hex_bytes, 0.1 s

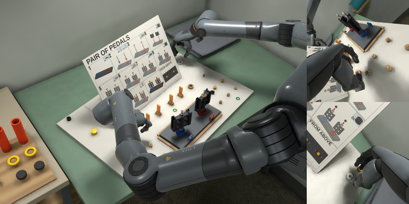R 132 972 1297, 0 100 -1, -91 0 41, 33, tips 17 22 124, 26 72 125, 6 72 124, -13 40 67. L -62 989 826, -4 99 11, -81 3 -58, 18, tips 17 -22 108, 26 -70 109, 6 -44 75, -13 -40 67. Base. Camera 1045, 0 71 71, 100 0 0

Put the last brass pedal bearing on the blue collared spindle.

800800800800800800A91800800800800800800800800800800800800800800800800800800CF6800800800800800800800800800800800800800800800
